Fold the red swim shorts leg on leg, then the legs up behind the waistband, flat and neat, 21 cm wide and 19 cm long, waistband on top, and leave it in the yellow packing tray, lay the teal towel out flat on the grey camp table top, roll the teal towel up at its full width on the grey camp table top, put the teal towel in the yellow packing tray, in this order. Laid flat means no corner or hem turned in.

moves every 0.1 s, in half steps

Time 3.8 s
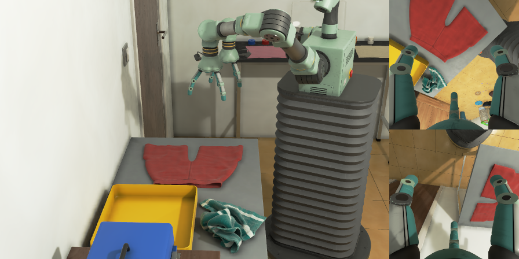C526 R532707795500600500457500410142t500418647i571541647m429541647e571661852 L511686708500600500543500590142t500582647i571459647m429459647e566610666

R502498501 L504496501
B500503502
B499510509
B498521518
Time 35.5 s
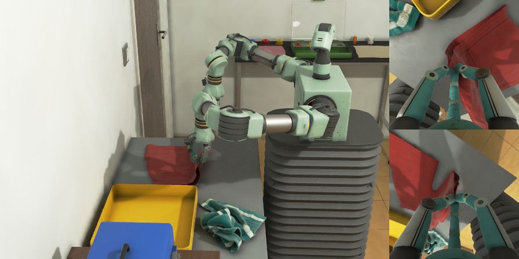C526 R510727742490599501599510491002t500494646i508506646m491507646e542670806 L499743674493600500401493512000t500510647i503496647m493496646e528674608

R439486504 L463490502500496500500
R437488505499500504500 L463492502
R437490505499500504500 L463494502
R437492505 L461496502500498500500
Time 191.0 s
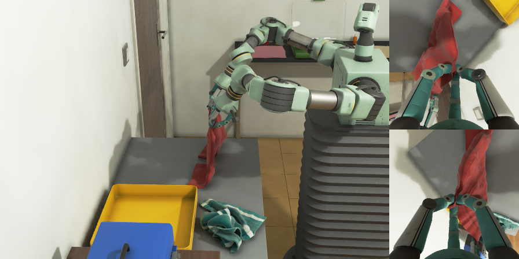C526 R511713737449585488552520417002t500495647i505507646m488505645e580651802 L511708686452585522442487420000t500506647i507492648m493500647e561648606

R441442506500500506500 L435436505500500506500
R439446506500500506500 L435436505
R439448506502500506500 L433438506502500506500
R439450506502500506500 L431442506
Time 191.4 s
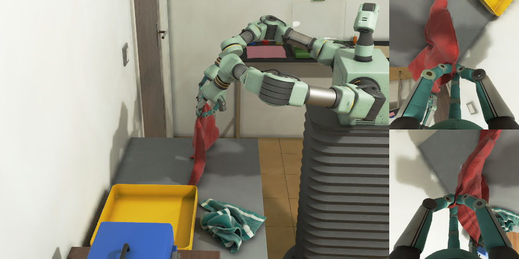C526 R501704737447584488552521417002t500495647i505507646m488505645e578648798 L500699687450584522442486420000t500506647i507492648m493500647e561645611

R438454507 L429448505502498506500
R435456505500500506500 L427450505500498506500
R433460506 L425454506500500506500
R438464507500500506500 L427458507
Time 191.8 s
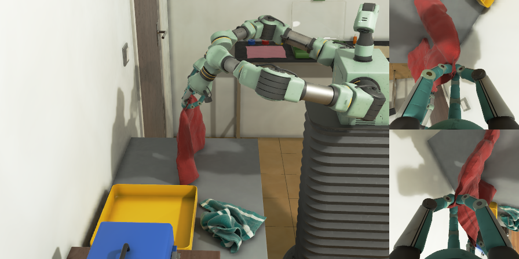C526 R488696739444582488551523417002t500495647i505507646m488506645e575647792 L485689688447582522443484420000t500506647i507492648m493500647e559643618

R443470505 L433464506501500504500
R456476506 L447472504501500504500
R468482503501500504500 L463478502
R484488502 L482486501501500504500
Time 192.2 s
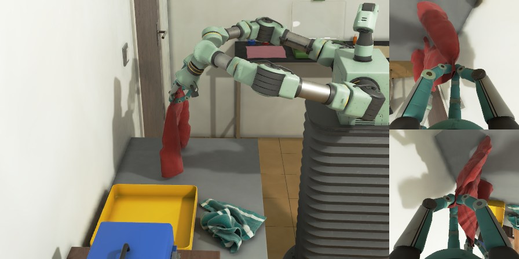C526 R479692740443581488551523417002t500494647i505507646m488506645e572647786 L474684689446581522443484420000t500506647i507492648m493500647e557643626

hold
hold
hold
hold
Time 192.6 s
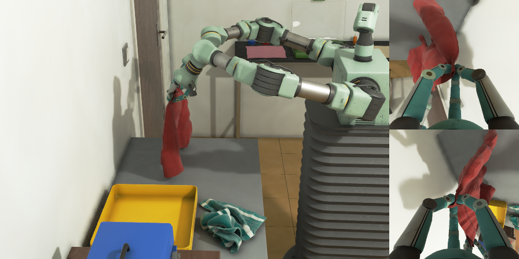C526 R478691740442581488551524417002t500494647i505507646m488506645e572647785 L473684689445581522443484420000t500506647i507492648m493500647e557643627

hold
R504504499 L506504498
R506512500 L508514498
R510526499 L514528496
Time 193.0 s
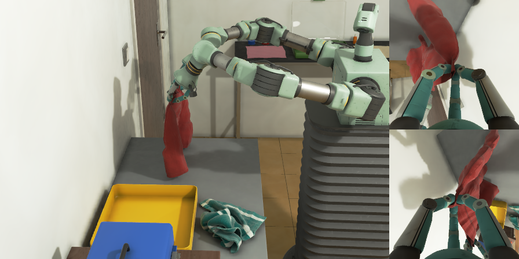C526 R478692740442581488551524418002t500494647i505507646m488506645e572647786 L474685689445581522443484420000t500506647i507492648m493500647e557644626

R515534500e497516505 L519536495
R522540498499500498500 L528542497
R529540498 L534544495499500498500
R538540496 L542540495
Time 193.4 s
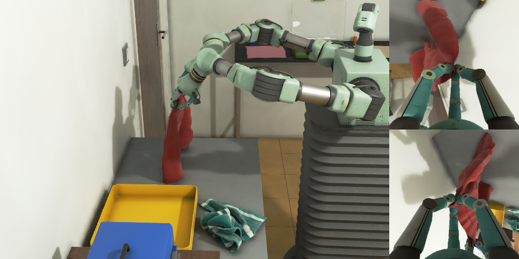C526 R480698739443581488551524417002t500494647i505507646m488506645e572649788 L476691689445581522443483420000t500506647i507492648m493500647e557647622

R543538497499500498500 L548538495e503510474
R549534497 L555536496499500498500e505506474
R551532497499502496500 L559534494
R553532496 L559532494501500496500
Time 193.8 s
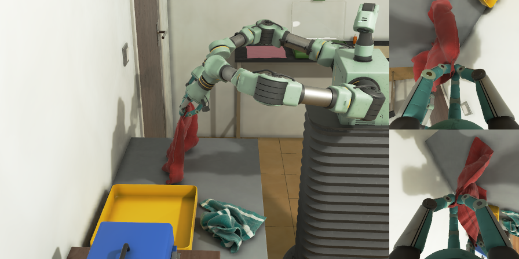C526 R488706739443582488551523417002t500494647i505507646m488506645e574651793 L486699688446581522443484420000t500506647i507492648m493500647e558648616

R553532496 L559534494
R553534496501500498500 L557536495
R551536497501500496500 L555538496499500496500
R549536497 L552538494
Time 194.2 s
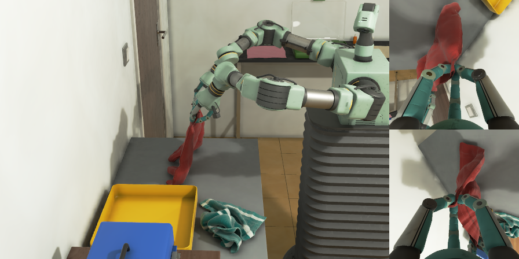C526 R497712738445583488551522417002t500494647i505507646m488506645e576653797 L495706687448582522443485420000t500506647i507492648m493500647e559650611

R546536496499500496500 L550538495499500496500
R545538496499500496500 L550540495499500496500
R545538496499500496500 L550540495499500496500
R545538496501500496500e502514508 L550540495499500496500
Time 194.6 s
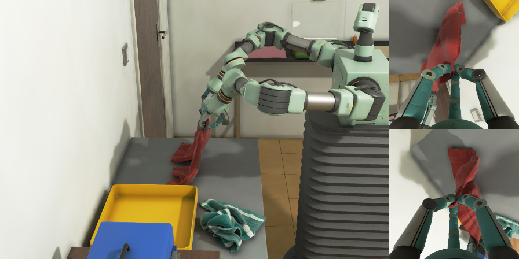C526 R505719737447584488552521417002t500494647i505507646m488506645e577656800 L504713686450584521442486420000t500506647i507492648m493500647e559653608

R547540498501500496500e502514508 L548540495501500496500
R547538498499500496500 L548540495501500496500
R547540498499500496500 L548542495501500496500
R545538496499500496500 L548542495499500496500
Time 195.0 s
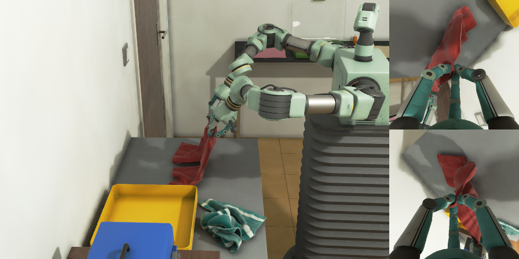C526 R512727737448585487552519417002t500494647i505507646m488506645e578659803 L512721685452585522442488420000t500506647i507492648m493500647e560656606

R545540496500500494500 L548542495499500496500e499518496
R545538496 L548540495499500496500
R545538496501500496500 L548540495499500496500
R545538496499500496500 L548540495498500494500
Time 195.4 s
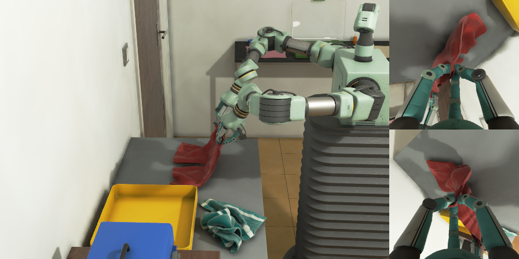C526 R520734736451586487553518417002t500494647i505507646m488506645e579663804 L520729684454586521442488420000t500506647i507492648m493500647e559659605

R545540496498500494500 L548542495500500494500
R545540498500500494500e498518501 L548542495500500494500
R545540496500500494500 L548542495
R543536497501500496500 L548540495499500496500
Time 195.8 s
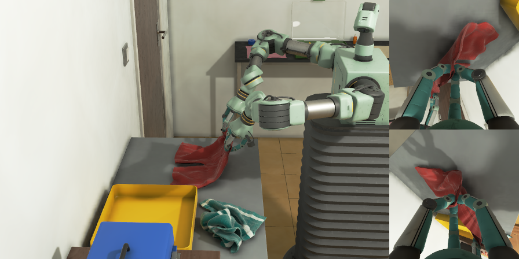C526 R527741735454588487553516417002t500494647i505507646m488506645e579666805 L528736684456588521441490420000t500506647i507492648m493500647e559664604

R545540496499500496500 L548544495498500494500
R545538496499500496500 L548542495
R546536496498500494500 L548540495500500494500
R545534496500500494500 L548538495e499526504
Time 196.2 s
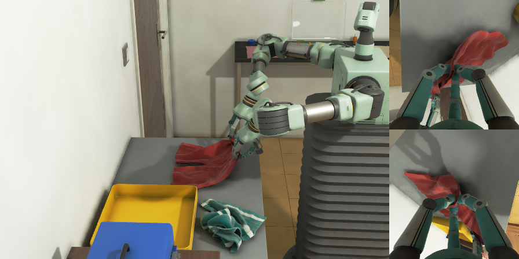C526 R535749734456589486554514417002t500494647i505507646m488506645e579671805 L536744683459589521441492420000t500506647i507492648m493500647e559669604

R547532498500500494500 L550538495500500494500
R547532498500500492500e500518500 L551538497498500492500
R547528498499500490500 L553536496499500490500
R546528496499500488500 L550536495499500488500
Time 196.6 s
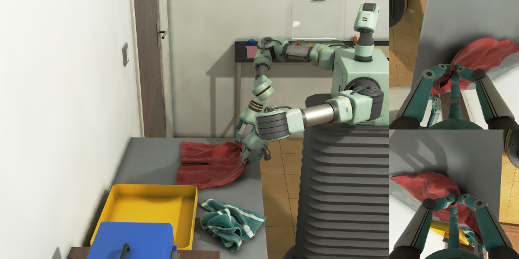C526 R543755734460591486555511417002t500494647i505507646m488506645e580675806 L545752682463591520441494420000t500506647i507492648m493500647e558674605

R548526495499500488500 L552536494499500488500
R550526495499500488500 L552534494499500488500
R549524497499500488500 L553534496499500488500
R549522497501500487500 L550530495499500488500e501524504
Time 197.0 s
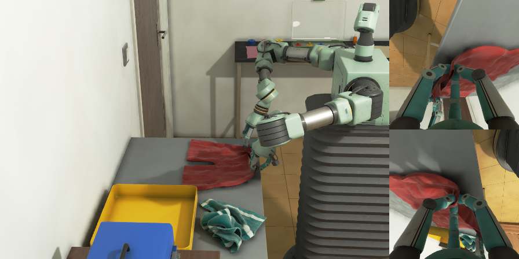C526 R551760733467593485555506417002t500494647i505507646m488506645e580679806 L554758681470593520441498419000t500506647i507492648m493500647e559680605

R543518497499500490500 L546528496499500490500e501522504
R536514496500500492500 L538520496500502492500
R527510499500500494500 L530514496500500494500
R516504500 L518508497
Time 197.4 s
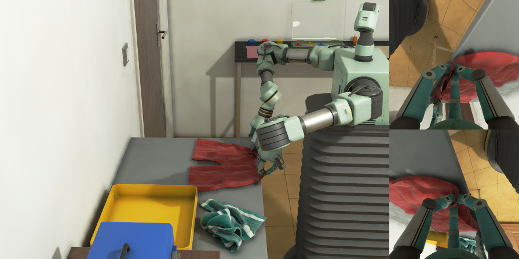C526 R557763732472595485556503417002t500494647i505507646m488506645e580681806 L560762681475595520440501420000t500506647i507492648m493500647e559683606

L508502500499500498500
hold
hold
hold
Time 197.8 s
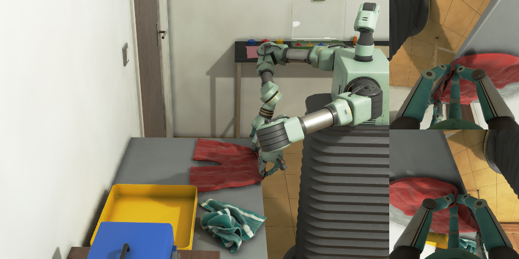C526 R559763732473595485556503417002t500494647i505507646m488506645e580681806 L562763681476595519440501420000t500506647i507492648m493500647e559684606

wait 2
Rt500528479m533482473 Li465524466m536517466
Rt500516487i480484481m523488483 Lt500483487i476518478m524511479
Rt500491497i504498496m501501497 Lt500509498i501503494m499496495
Rt500474499i522509500m484511501 Lt500524500i521492499m479485499
Rt500472500i526512501m481514502 Lt500523500i525489500m476482500
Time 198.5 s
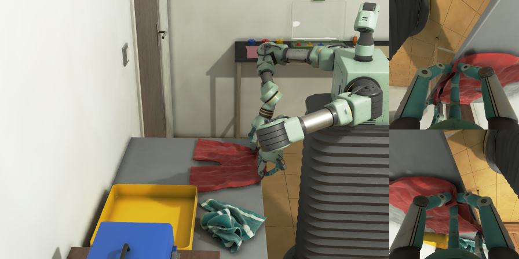C526 R559763732473595485556503417012t500485645i510507644m486507644e580681806 L562763681476595519440501420008t500514645i510492645m490497644e559683606

Rt500476502i526514502m479514503 Lt500524501i525489501m475482502
Rt500491501i512506501m490506501 L502498499t500511500i511494500m488492501
Rt500499500i502502500m497501500 Lt500505500i503499500m497498500
Rt500502500i498499500m501499500 Lm501501500
Rm502499500 Lt500499500
Li499500500
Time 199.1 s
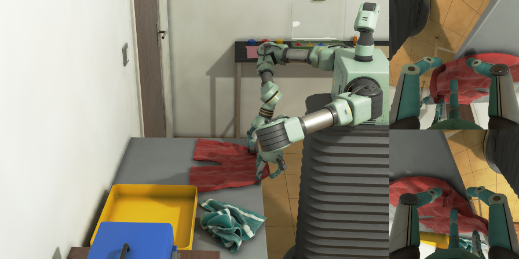C526 R559763732473595485556503417055t500465646i531518646m469518646e580681806 L562763681476595519440501420055t500535646i531483646m469482646e559683606

hold
R502498499
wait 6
R506494498499500496500 L508494498499500496500
R510492499498500494500 L512490499500500494500
R518486499499500488500e499482502 L520484499499500488500
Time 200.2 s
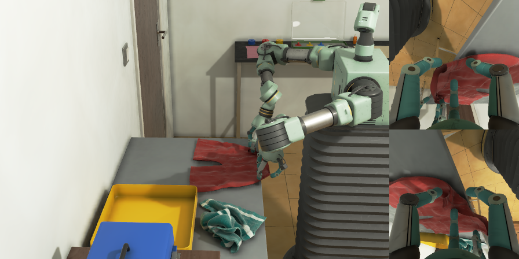C526 R559763732475596485556502417053t500465646i531518646m470517646e580681806 L562763681478596519440502420054t500534646i531482646m469482646e559683605

R526482497498500484500 L525482500500500484500
R534476497499500482500 L531478498499500482500
R540476495498500484500 L534476497500500484500
R543474497498500486500 L536474496498500486500
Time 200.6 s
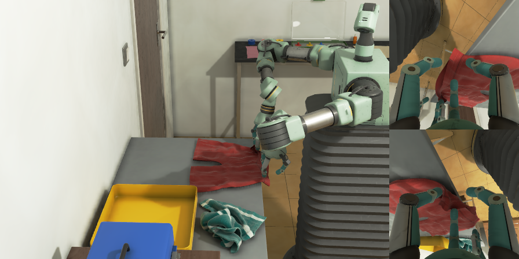C526 R565759732485598484555495417053t500465646i531518646m470517646e580678807 L568759680488598519441508420054t500534646i531482646m469482646e559681604

R538474496498500486500 L532474497498500486500e498478499
R528470497499500488500 L522472498499500488500e499476496
R516468498499500490500 L510468499499500490500
R506464498500500492500 L504464499500500492500
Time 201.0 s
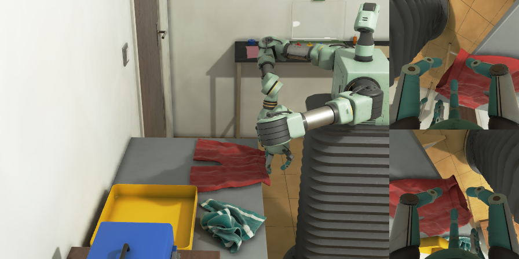C526 R570754731492598483555490417053t500465646i531518646m470517646e581675807 L572754680495598518442512420054t500534646i530482646m469482646e559677604

R502462499500500492500 L500462500500502492500
R500458500500500494500 L500458500
R500454500500500494500 L498454501498500494500
R502454499e502466501 L498454501498500494500
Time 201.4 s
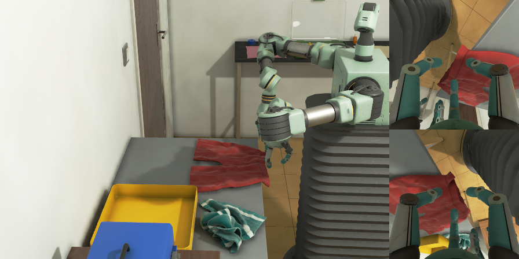C526 R570747731496598483554488417053t500465646i531518646m470517646e581670808 L571747680499598517442514420054t500534646i530482646m469482646e559673603

R502454499498500494500e502466501 L496456501e503466497
R502464499 L498464501499500496500
R502470499 L498468501
R502484499 L500484500
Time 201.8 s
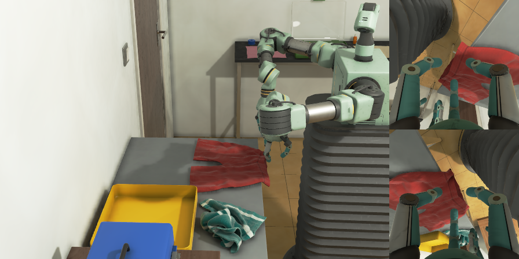C526 R570742731498598482554486417053t500465646i531518646m470517646e582665808 L571741680501599517442515420054t500534646i530482646m469482646e560667603

hold
hold
hold
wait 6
B501498504
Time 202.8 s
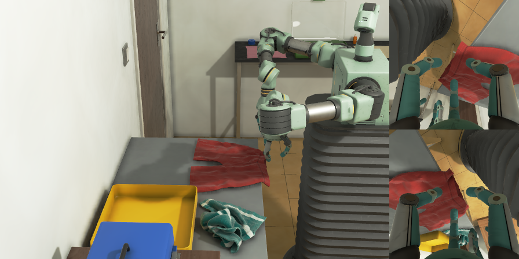C526 R570741731498598482554486417053t500465646i531518646m470517646e582665808 L570741680501599517442515420054t500534646i530482646m469482646e560667602

B505493516
B511486534
B517480550
R497500505499500498500 B521475561
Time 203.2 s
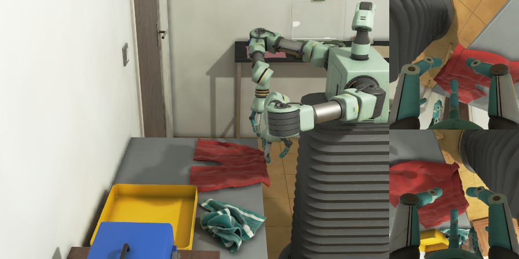C526 R562741728500598482563486423053t500465646i531518646m470517646e569665807 L568741677499599517451515414054t500534646i530482646m469482646e565667600

B524472567
B524472569
L504496501 B523474565
R506496498 L506496498502500499500 B519478555
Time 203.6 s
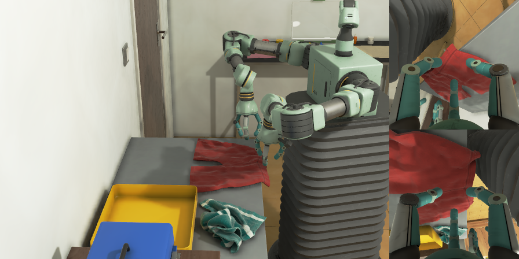C526 R548741722504598483576486437053t500465646i531518646m470517646e540665799 L563741673496599516469514406054t500534646i530482646m469482646e576667596

B514484541
B508491524
hold
hold
